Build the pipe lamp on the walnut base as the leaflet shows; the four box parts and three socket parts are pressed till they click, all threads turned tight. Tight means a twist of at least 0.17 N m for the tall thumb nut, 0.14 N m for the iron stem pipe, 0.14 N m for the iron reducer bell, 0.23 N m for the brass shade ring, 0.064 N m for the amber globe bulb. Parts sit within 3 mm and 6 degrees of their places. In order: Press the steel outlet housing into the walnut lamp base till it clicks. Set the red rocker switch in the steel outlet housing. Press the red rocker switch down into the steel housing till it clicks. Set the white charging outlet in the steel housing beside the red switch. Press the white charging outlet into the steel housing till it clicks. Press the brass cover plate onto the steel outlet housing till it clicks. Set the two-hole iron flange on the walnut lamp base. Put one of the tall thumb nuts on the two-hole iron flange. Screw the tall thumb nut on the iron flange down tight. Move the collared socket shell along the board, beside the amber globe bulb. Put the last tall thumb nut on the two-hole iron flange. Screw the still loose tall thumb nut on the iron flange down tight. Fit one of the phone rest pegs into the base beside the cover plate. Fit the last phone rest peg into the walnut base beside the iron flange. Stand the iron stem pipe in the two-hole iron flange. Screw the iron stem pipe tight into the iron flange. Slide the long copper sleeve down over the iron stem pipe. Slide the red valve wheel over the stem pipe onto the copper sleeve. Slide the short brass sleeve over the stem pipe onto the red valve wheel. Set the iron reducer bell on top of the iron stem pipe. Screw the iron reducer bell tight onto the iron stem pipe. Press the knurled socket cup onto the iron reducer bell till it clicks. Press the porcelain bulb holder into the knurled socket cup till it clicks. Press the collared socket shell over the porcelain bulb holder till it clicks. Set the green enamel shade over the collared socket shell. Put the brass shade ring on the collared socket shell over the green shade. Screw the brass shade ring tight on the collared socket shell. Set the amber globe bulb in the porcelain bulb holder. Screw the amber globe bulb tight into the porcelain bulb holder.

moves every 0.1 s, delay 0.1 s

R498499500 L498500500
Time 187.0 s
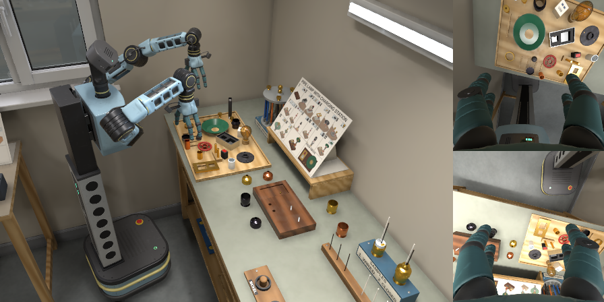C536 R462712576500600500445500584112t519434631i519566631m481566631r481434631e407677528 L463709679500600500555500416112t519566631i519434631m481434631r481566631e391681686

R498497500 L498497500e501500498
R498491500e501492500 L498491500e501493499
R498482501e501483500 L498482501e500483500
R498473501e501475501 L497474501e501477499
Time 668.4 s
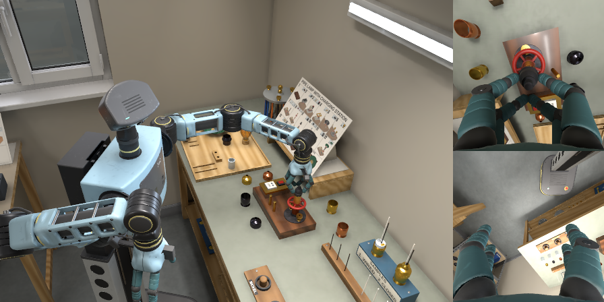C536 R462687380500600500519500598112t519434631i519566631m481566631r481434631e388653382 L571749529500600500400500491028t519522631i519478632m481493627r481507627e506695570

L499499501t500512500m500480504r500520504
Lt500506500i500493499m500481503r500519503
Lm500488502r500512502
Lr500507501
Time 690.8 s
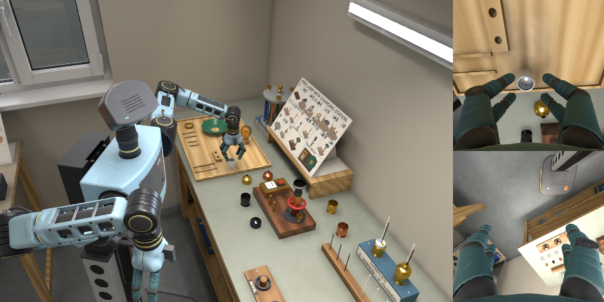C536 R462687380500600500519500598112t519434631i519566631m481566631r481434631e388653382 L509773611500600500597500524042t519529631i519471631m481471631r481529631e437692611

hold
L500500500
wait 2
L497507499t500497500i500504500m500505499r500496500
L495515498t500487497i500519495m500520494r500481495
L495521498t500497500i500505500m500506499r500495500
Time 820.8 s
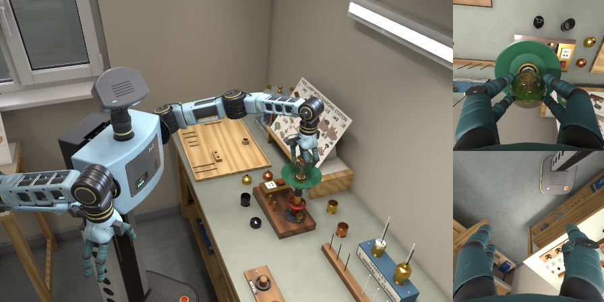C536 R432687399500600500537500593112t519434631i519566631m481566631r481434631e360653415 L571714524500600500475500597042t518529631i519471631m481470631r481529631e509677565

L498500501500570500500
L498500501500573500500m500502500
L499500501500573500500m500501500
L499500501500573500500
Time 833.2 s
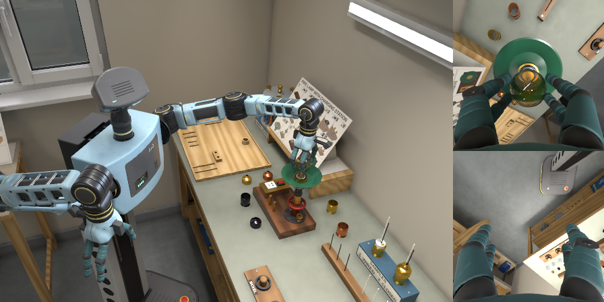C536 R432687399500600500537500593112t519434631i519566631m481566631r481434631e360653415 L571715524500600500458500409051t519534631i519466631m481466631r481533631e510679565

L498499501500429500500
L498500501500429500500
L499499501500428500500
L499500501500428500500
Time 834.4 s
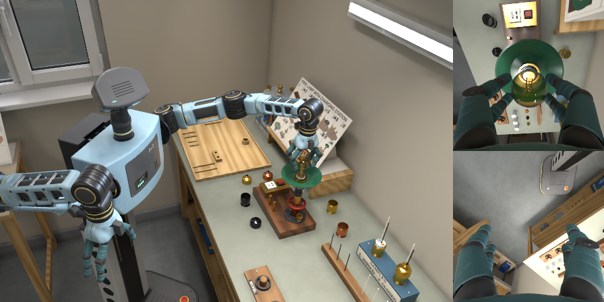C536 R432687399500600500537500593112t519434631i519566631m481566631r481434631e360653415 L571715524500600500590500544052t519534631i519466631m481466631r481533631e509678566

L499500501500428501500
L499500501500428500500
L499499501500428500500
L499499501500428500500
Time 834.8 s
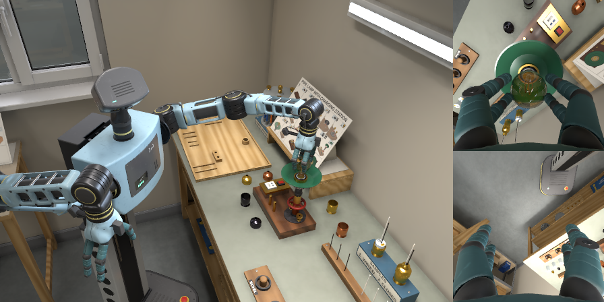C536 R432687399500600500537500593112t519434631i519566631m481566631r481434631e360653415 L571715524500600500529500596052t519534631i519466631m481466631r481533631e509678566

L498499501500430500500
L498500501500440500500
L498500501500453500500
L499500501500471500500
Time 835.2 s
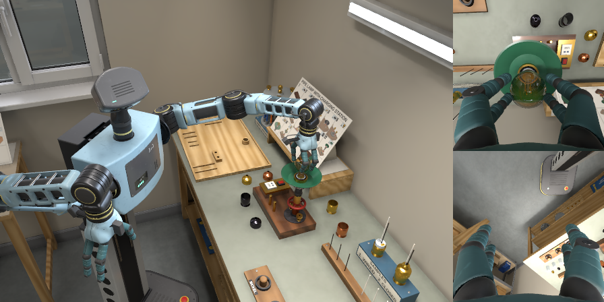C536 R432687399500600500537500593112t519434631i519566631m481566631r481434631e360653415 L571715524500600500459500591052t519534631i519466631m481466631r481533631e509678566

hold
L499499501
hold
hold
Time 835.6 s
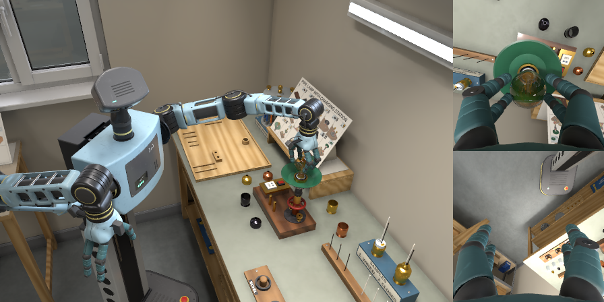C536 R432687399500600500537500593112t519434631i519566631m481566631r481434631e360653415 L571715524500600500447500585052t519534631i519466631m481466631r481533631e509678565

hold
L499500501500505500500t500495500i500505500m500505500r500495500
L499500501500511500500
L499500501500525500500t500495500i500505500m500505500r500495500
L499500501500539500500t500495500i500505500m500505500r500495500
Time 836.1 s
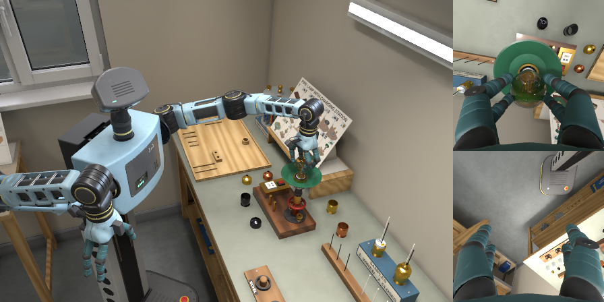C536 R432687399500600500537500593112t519434631i519566631m481566631r481434631e360653415 L571715524500600500457500590044t519530631i519470631m481470631r481530631e509678565

L498500501500554500500t500499500i500502500m500502500r500498500
L498500501500564500500t500499499i500502499
L499500501500570500500
L499500501500572500500
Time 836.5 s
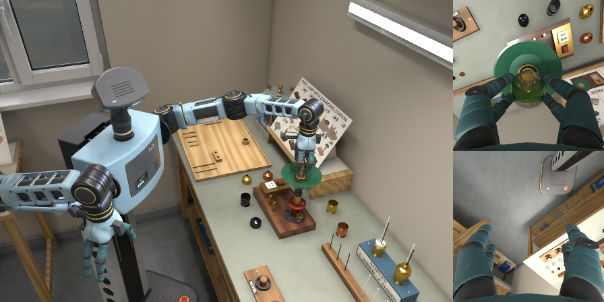C536 R432687399500600500537500593112t519434631i519566631m481566631r481434631e360653415 L571715524500600500523500597043t519529631i519470631m481470631r481530631e510678566

L499499501500573500500
L498499501500573500500
L498499501500573500500
L498500501500574500500r500498499
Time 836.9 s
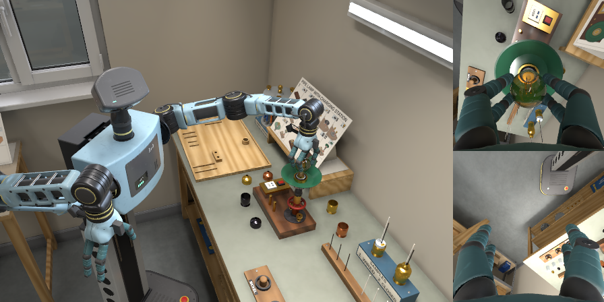C536 R432687399500600500537500593112t519434631i519566631m481566631r481434631e360653415 L571715524500600500588500548043t519529631i519470631m481470631r481530631e510679566

L499500501500574500500e499497499
L499499501500574500500
L499499501500573500500
L499499501500573500500
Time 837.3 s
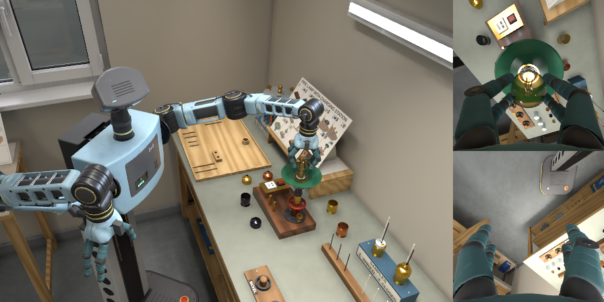C536 R432687399500600500537500593112t519434631i519566631m481566631r481434631e359653415 L571715524500600500594500467043t519529631i519470631m481470631r481530631e510678566

L498499501500573500500
L498499501499573500500
L498499501499574499500
L498499501499574499500
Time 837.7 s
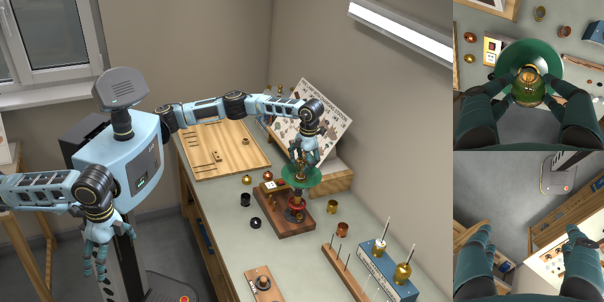C536 R432687399500600500537500593112t519434631i519566631m481566631r481434631e359653415 L571715524500600500538500408043t519529631i519470631m481470631r481530631e510679566

L498499501500574499500
L498499501500573500500
L498499501500573500500
L498499501500571500500
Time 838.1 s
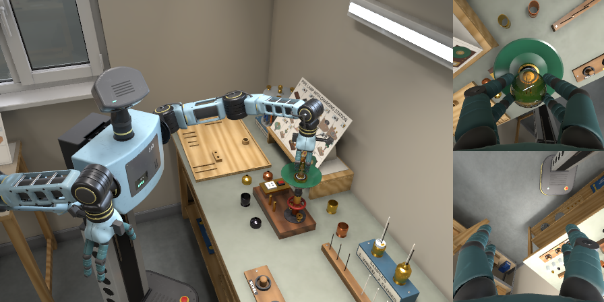C536 R432687399500600500537500593112t519434631i519566631m481566631r481434631e359653415 L571715524500600500466500406043t519529631i519470631m481470631r481530631e510679566

L499500501500561500500i500502500
L499500501500548500500
L499500501500529500500
hold
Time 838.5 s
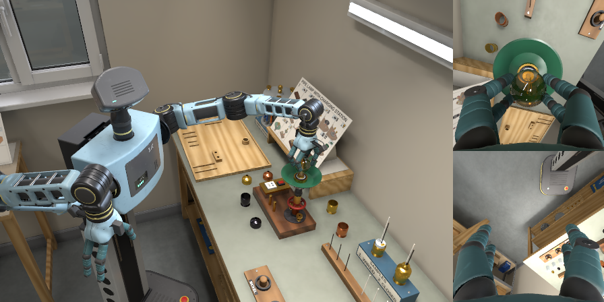C536 R432687399500600500537500593112t519434631i519566631m481566631r481434631e359653415 L571715524500600500415500447042t519529631i519470631m481471631r481529631e510679566

L499500501500505500500
hold
hold
hold
Li500501500
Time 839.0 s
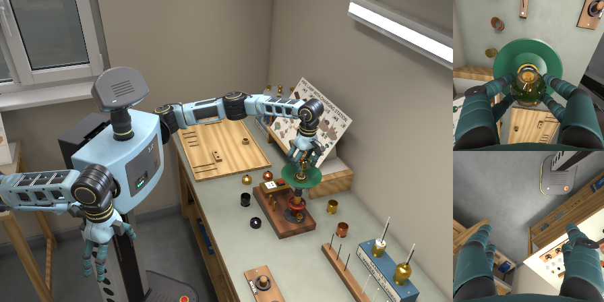C536 R432687399500600500537500593112t519434631i519566631m481566631r481434631e360653415 L571715524500600500411500454044t519530631i519469631m481470631r481529631e510679566

Lt500501500i500499500m500501500r500501500
Lt500502500i500498500m500498500r500502500
Lt500505500i500495500m500495500r500505500
Lt500511500i500490500m500488500r500510500
Lt500523500i500479500m500475499r500522500
Lt500524500i500476500m500475499r500525500
Lm500482500
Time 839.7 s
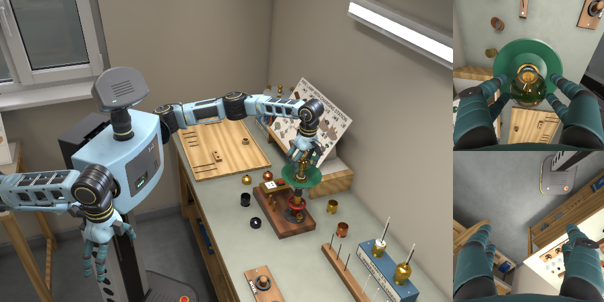C536 R432687399500600500537500593112t519434631i519566631m481566631r481434631e360653415 L571715524500600500411500454073t519546631i519457631m481455631r481543631e510679566

Lm500491500r500511500
hold
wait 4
L498495501
L498488501
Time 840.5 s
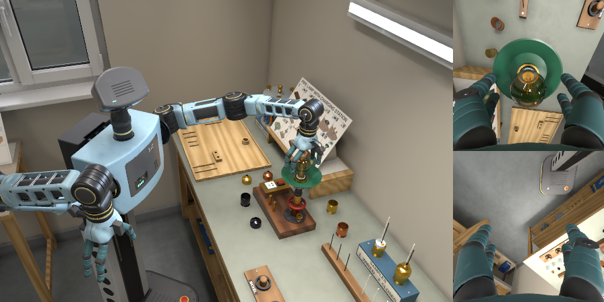C536 R432687399500600500537500593112t519434631i519566631m481566631r481434631e360653415 L571715524500600500411500454099t519558631i519442631m481442631r481558631e510679566

L498477501
L498467501
L491460503
L478458507
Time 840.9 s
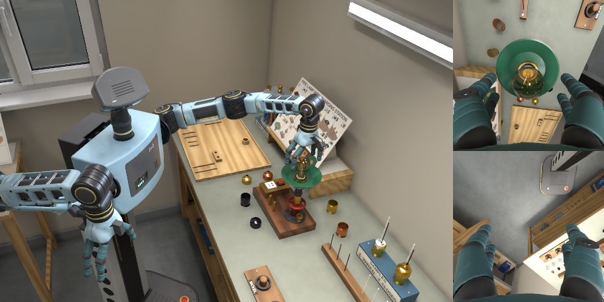C536 R432687399500600500537500593112t519434631i519566631m481566631r481434631e360653415 L571709524500600500411500454099t519558631i519442631m481442631r481558631e509676563

L464465512e491482536
L452478517e487483554
L447490519e482483558
L447499519
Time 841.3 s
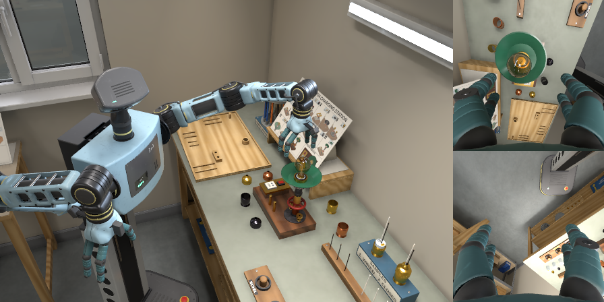C536 R432687399500600500537500593112t519434631i519566631m481566631r481434631e360653415 L562697526501600500411501454099t519558631i519442631m481442631r481558631e507670572

L453501516
L460502512
L469501509
L476501507
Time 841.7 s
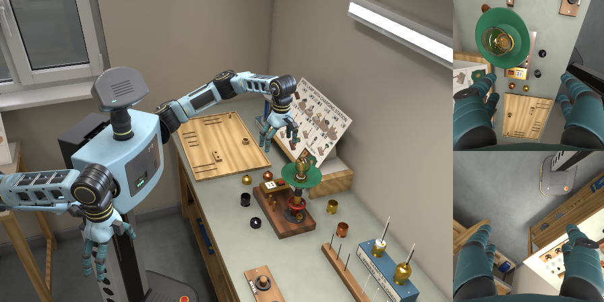C536 R432687399500600500537500593112t519434631i519566631m481566631r481434631e360653415 L547697532501600500411501454099t519558631i519442631m481442631r481558631e501668588

L483500506
hold
hold
hold
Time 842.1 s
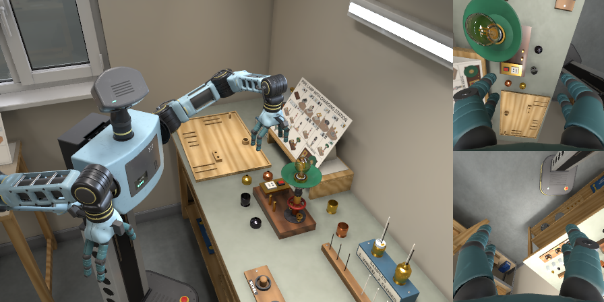C536 R432687399500600500537500593112t519434631i519566631m481566631r481434631e360653415 L540697533500600500411500454099t519558631i519442631m481442631r481558631e500669593

hold
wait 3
L499500500
hold
hold
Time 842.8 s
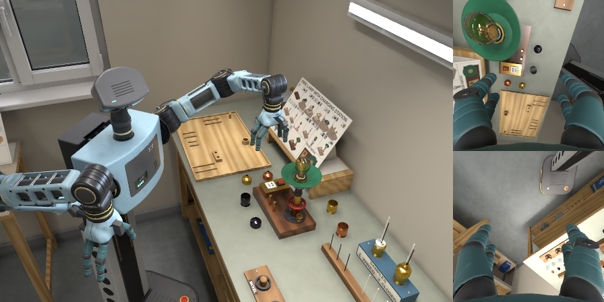C536 R432687399500600500537500593112t519434631i519566631m481566631r481434631e360653415 L540697533500600500411500454099t519558631i519442631m481442631r481558631e500669592

hold
hold
hold
hold
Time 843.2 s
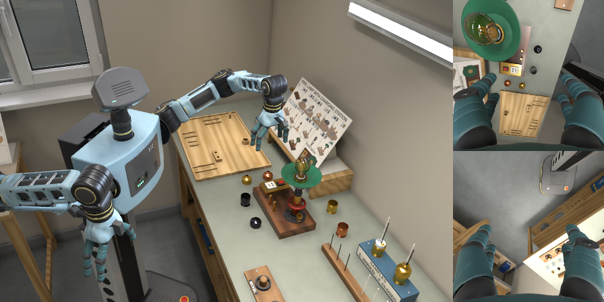C536 R432687399500600500537500593112t519434631i519566631m481566631r481434631e360653415 L540697533500600500411500454099t519558631i519442631m481442631r481558631e500669592

hold
hold
hold
hold
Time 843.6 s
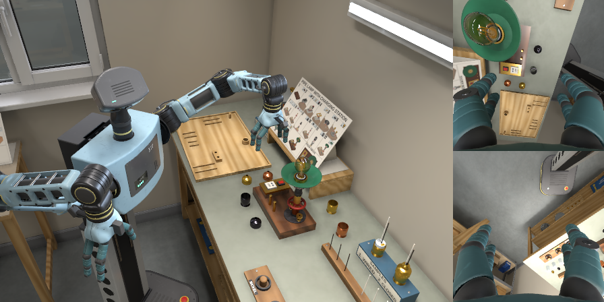C536 R432687399500600500537500593112t519434631i519566631m481566631r481434631e360653415 L540697533500600500411500454099t519558631i519442631m481442631r481558631e500669592

done
